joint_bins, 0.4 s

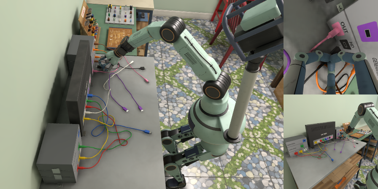R joints 34 38 89 74 26 -35, 590 -319 25, 63 -1 -78, 38 -87 32, 1, tips 0 -9 133, 6 3 130, -7 6 133. Torso joints 171. Base. Camera 481 931 1123, -9 -68 -73, -100 4 9

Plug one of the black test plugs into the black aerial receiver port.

128 129 126 126 128 130 0 128 127 129 129 129 129 127 129 129 128 128 128 128
